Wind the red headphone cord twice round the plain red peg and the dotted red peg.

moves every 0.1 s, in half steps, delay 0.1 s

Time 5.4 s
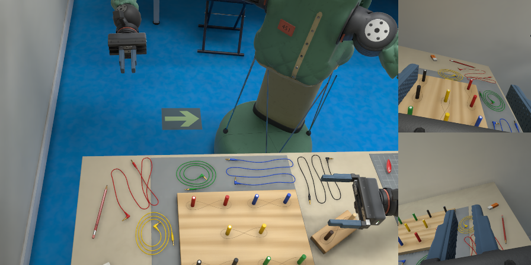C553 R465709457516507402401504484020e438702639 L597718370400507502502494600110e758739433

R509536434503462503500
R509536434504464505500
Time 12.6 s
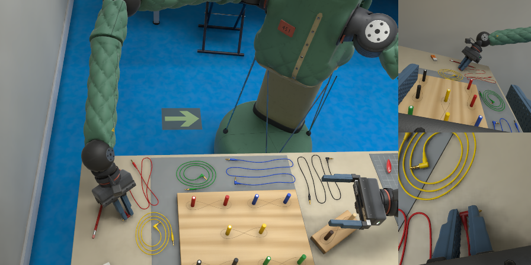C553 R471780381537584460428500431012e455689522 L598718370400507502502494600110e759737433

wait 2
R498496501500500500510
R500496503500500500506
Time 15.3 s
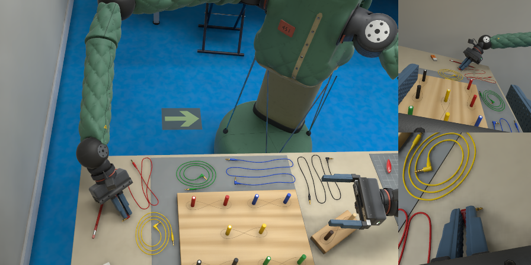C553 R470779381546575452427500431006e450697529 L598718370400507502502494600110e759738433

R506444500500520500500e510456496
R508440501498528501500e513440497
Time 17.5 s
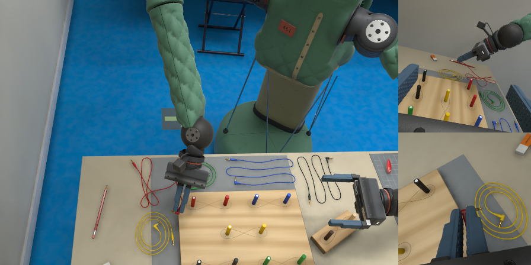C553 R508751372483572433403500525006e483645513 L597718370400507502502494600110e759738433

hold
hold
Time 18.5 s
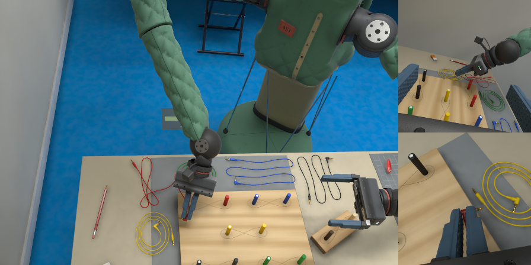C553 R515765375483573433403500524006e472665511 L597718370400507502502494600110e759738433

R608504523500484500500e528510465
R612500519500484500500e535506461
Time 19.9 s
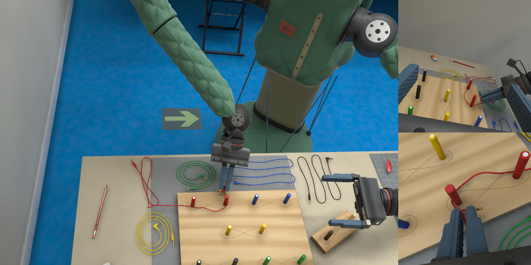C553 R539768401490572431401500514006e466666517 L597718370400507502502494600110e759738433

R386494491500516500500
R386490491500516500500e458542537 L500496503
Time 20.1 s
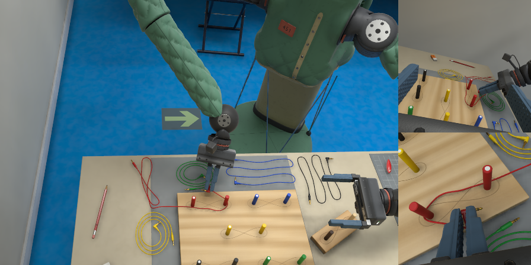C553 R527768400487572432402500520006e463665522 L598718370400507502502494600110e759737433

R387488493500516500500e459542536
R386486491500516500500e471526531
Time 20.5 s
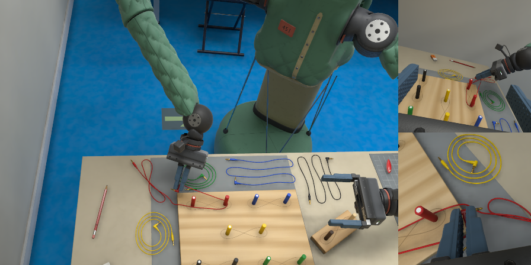C553 R500766397478572434405501532006e454671533 L597718370400507502502494600110e759738433

R389480491498514501500e473538527
R387482493500514500500e473544524
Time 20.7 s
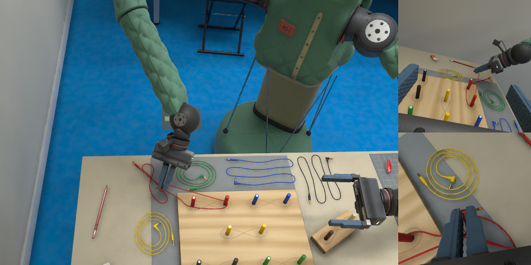C553 R489764396475572436407500536006e451673537 L598718370400507502502494600110e759738433

R386484494500514500500e482528519
R387480493498512501500e491512511
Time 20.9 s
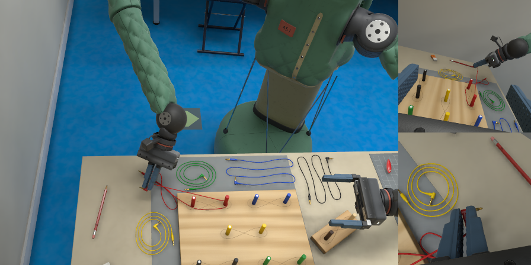C553 R477762395472572437409500541006e449675540 L598718370400507502502494600110e759738433

R390482493498512501500e494510505
R387480493498512501500e496510501
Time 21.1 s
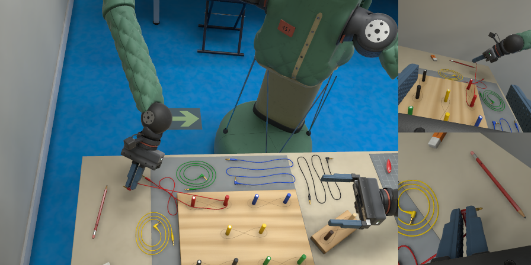C553 R469761395470572438410500544006e448676542 L597718370400507502502494600110e759738433

R389482491500512500500e497512497
R387484493500512500500e499514493
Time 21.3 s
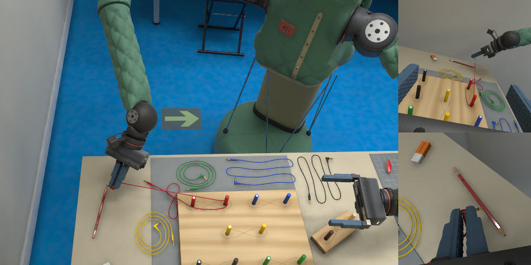C553 R457759393467572439412500548006e447676543 L598718370400507502502494600110e759737433

R387482493500512500500e501516489
R396482493498510501500e501518486
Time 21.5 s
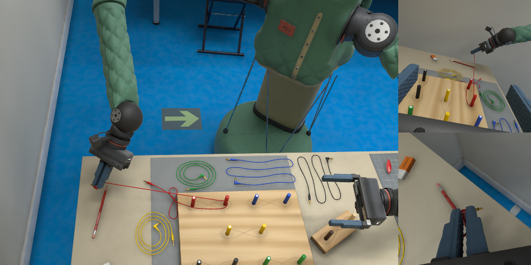C553 R445758392465572441414500551006e446676544 L598718370400507502501494600110e759737433

R404484494498510501500e503518482
R428486497498508501500e504514480
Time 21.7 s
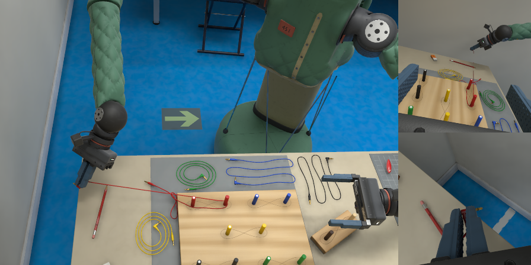C553 R434757391462572442416500554006e446677545 L598718370400507502502494600110e759738433

R446488499
R472492501
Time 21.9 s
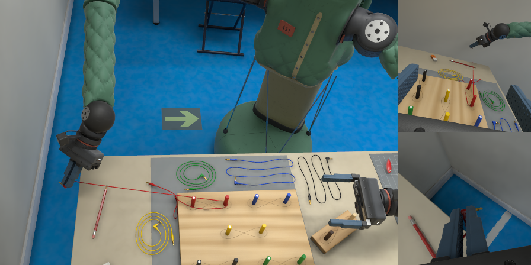C553 R426756391461572443418500557006e446678544 L598718370400507502502494600110e759737433

R489496502
hold
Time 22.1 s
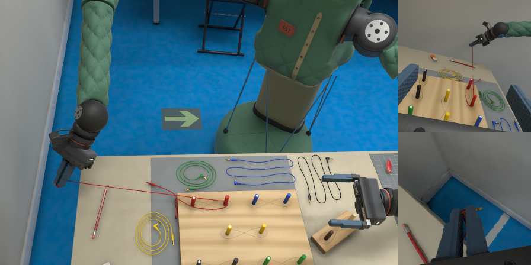C553 R422755391460572443418500557006e446679544 L598718370400507502502494600110e759738433

hold
hold
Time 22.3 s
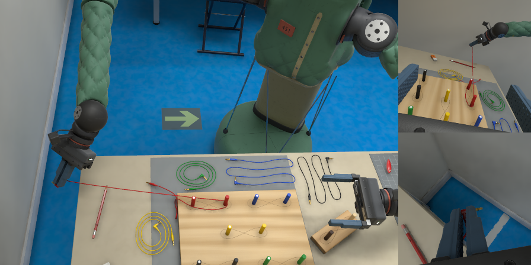C553 R422755391460572443418500557006e446679544 L598718370400507502502494600110e759738433

hold
hold
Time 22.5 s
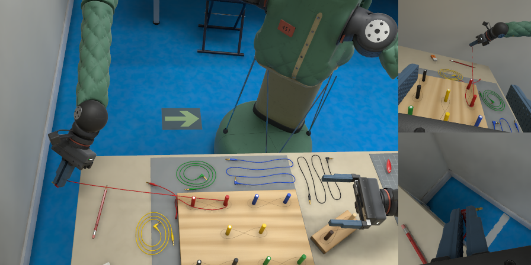C553 R422755391460572443418500557006e446679544 L598718370400507502502494600110e759738433

hold
R500496503
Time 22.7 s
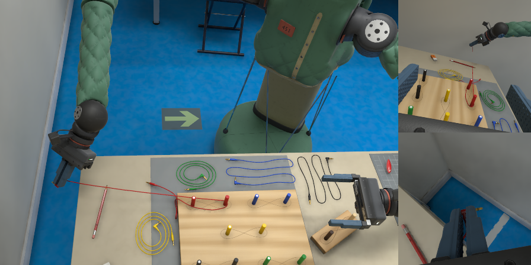C553 R422755390460572443418500557006e446679544 L598718370400507502502494600110e759738433

hold
hold
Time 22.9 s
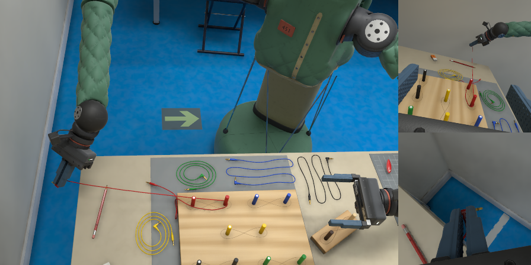C553 R422755390460572443418500557006e446679544 L598718370400507502502494600110e759738433

hold
hold
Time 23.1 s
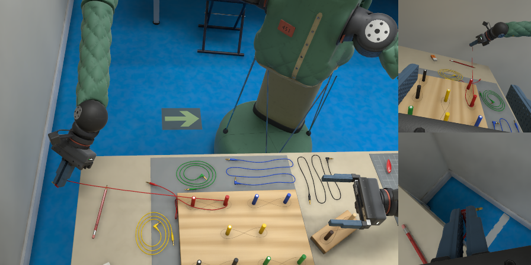C553 R422755390460572443418500557006e446678544 L598718370400507502502494600110e759738433

hold
hold
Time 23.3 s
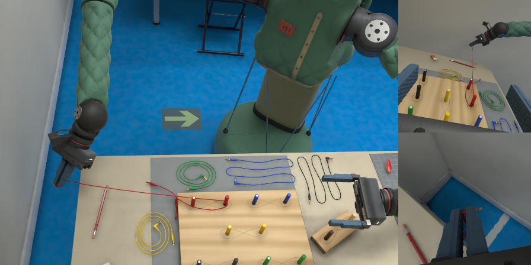C553 R422755390460572443418500557006e446678544 L598718370400507502502494600110e759738433

hold
hold
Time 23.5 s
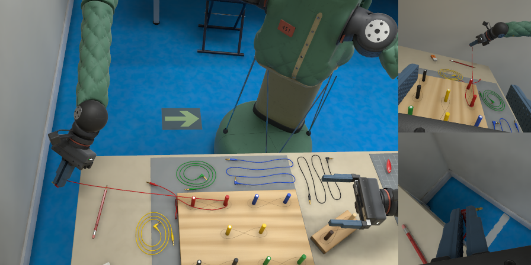C553 R422755390460572443418500557006e446678544 L598718370400507502502494600110e759738433

hold
hold
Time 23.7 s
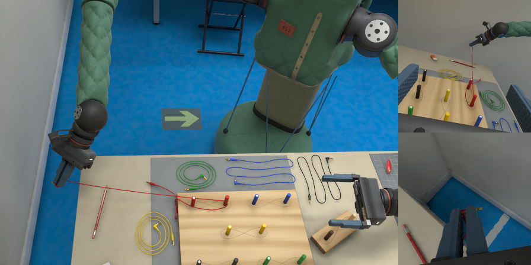C553 R422755390460572443418500557006e446678544 L598718370400507502502494600110e759738433

hold
hold
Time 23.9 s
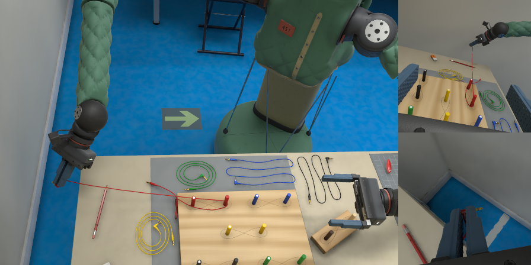C553 R422755390460572443418500557006e446678544 L598718370400507502502494600110e759738433

hold
hold
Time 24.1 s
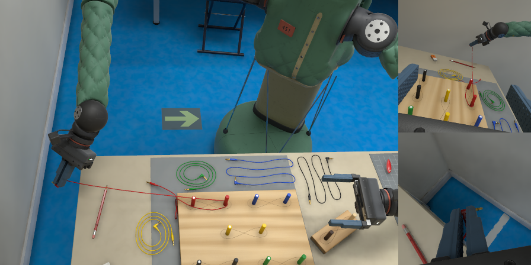C553 R422755390460572443418500557006e446678544 L598718370400507502502494600110e759738433

hold
hold
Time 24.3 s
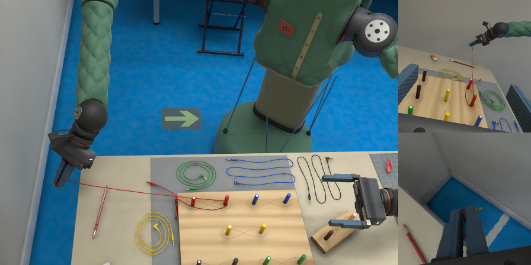C553 R422755390460572443418500557006e446678544 L598718370400507502502494600110e759738433

hold
hold
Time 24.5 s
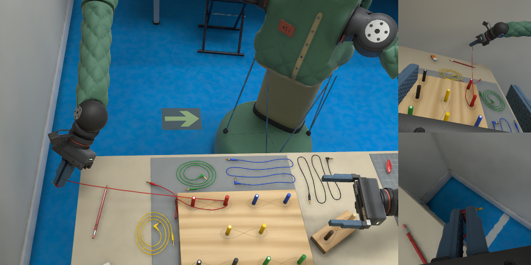C553 R422755390460572443418500557006e446678544 L598718370400507502502494600110e759738433

hold
hold
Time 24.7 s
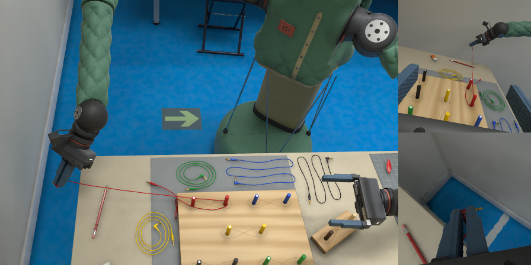C553 R422755390460572443418500557006e446678544 L598718370400507502502494600110e759738433

hold
hold
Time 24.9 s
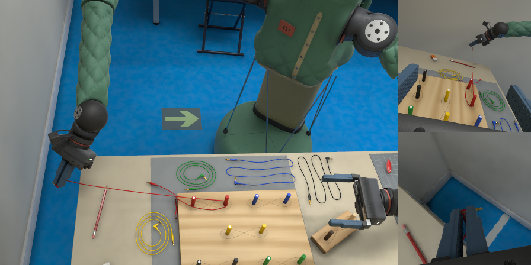C553 R422755390460572443418500557006e446678544 L598718370400507502502494600110e759738433

hold
hold
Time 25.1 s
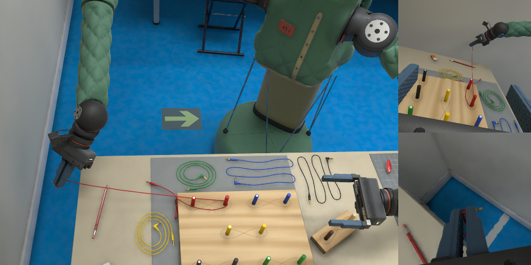C553 R422755390460572443418500557006e446678544 L598718370400507502502494600110e759738433

hold
hold
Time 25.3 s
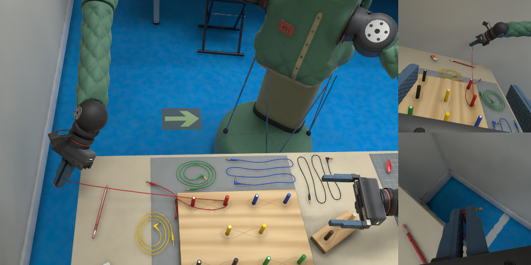C553 R422755390460572443418500557006e446678544 L598718370400507502502494600110e759738433

hold
R506480498
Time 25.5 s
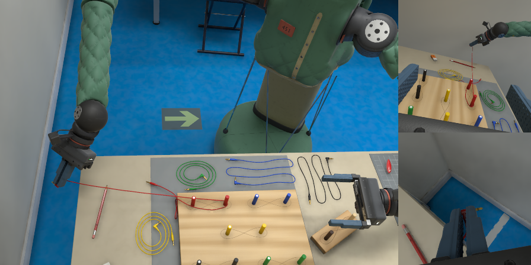C553 R422755390460572443418500557006e446678544 L598718370400507502502494600110e759738433

R516460491
R535440485502500499500
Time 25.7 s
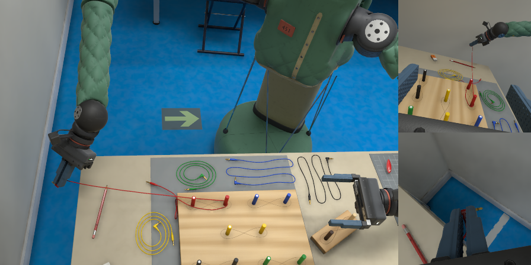C553 R423753390460572443418500557006e446677544 L598718370400507502502494600110e759738433

R554432482502496499500e522474470
R575438479500492500500e523472469
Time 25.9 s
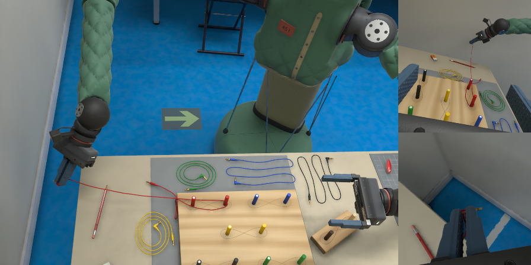C553 R426748388460572443418500557006e447676543 L598718370400507502502494600110e759738433

R589452480500490500500e523478469
R603468481500486500500e522486467
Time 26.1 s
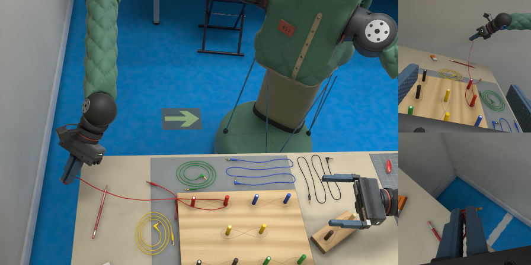C553 R433742386462572442417500555006e449672542 L598718370400507502502494600110e759737433

R606484484500486500500e521492466
R609496484499486498500e519498464
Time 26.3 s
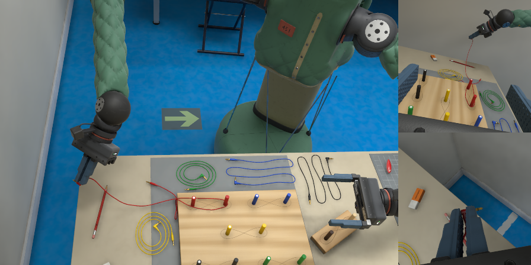C553 R444739384464572441414500551006e451669540 L598718370400507502502494600110e759738433

R610508486499486498500e521502457
R604524488500488500500e520510456
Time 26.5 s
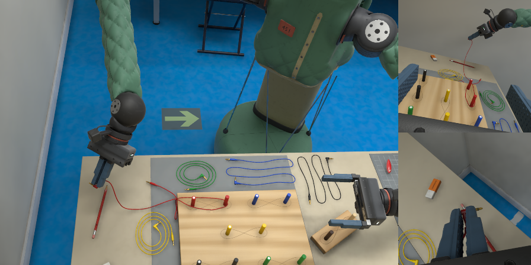C553 R455738382467572439412500547006e453667538 L598718370400507502502494600110e759738433

R603534490500488500500e522514452
R600544490500488500500e522520449
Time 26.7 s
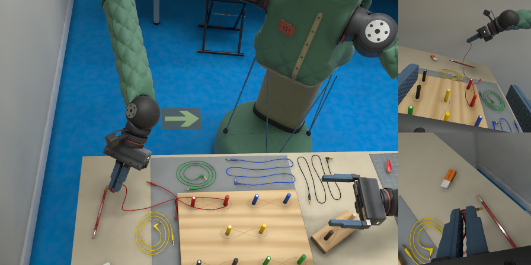C553 R469741380471572437409500542006e455667533 L598718370400507502502494600110e759737433

R597550489500488500500e522528446
R597552489500488497500e523528445
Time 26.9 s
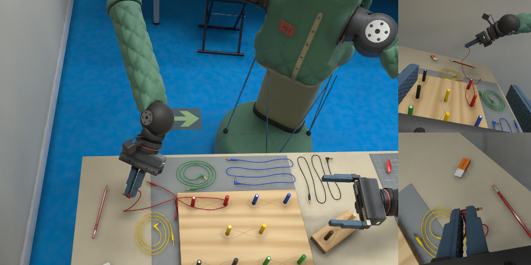C553 R479746378473572436408500538006e457669528 L598718370400507502502494600110e759737433

R596552491500488497500e525532444
R596548491500488500500e528530444
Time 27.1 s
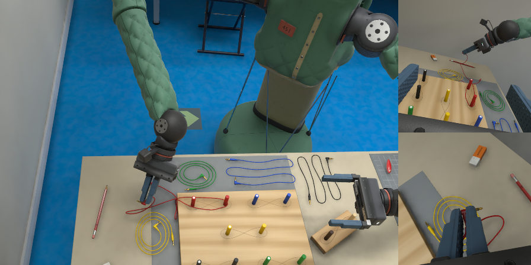C553 R486751377476572435406500535006e458670526 L598718370400507502502494600110e759738433

R597550492500488500500e529532442
R600546495499486498500e529530445
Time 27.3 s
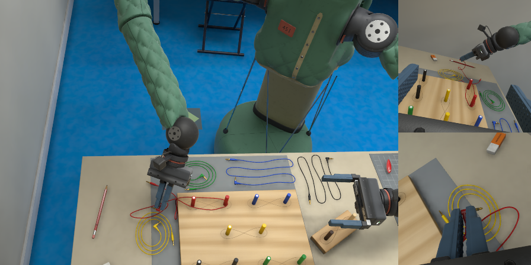C553 R496756376479572435405500531006e460672522 L598718370400507502502494600110e759738433

R603540500499486498500e530530447
R603530508500488500500e530524452
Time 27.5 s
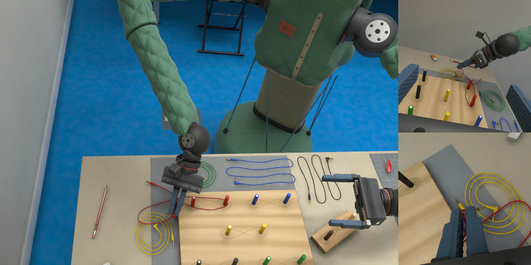C553 R507761375482572433404500527006e463674517 L598718370400507502502494600110e759737433

R605518514500486500500e531516457
R609508519500486500500e533512458
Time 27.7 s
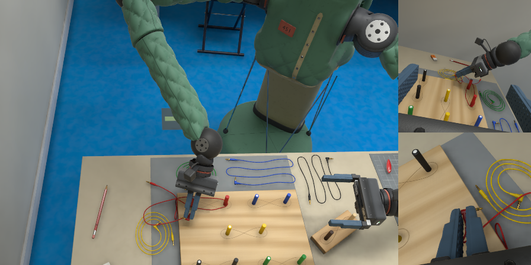C553 R520766375485572433402500521006e467676511 L598718370400507502502494600110e759737433

R609504519500486500500e534508460
R608502520500486500500e535508458
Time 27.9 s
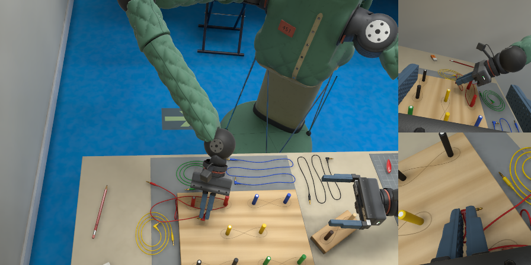C553 R529766376488572432402500518006e468676510 L598718370400507502502494600110e759738433

R602498522499486498500e534506463
R581498538499490498500e521504476
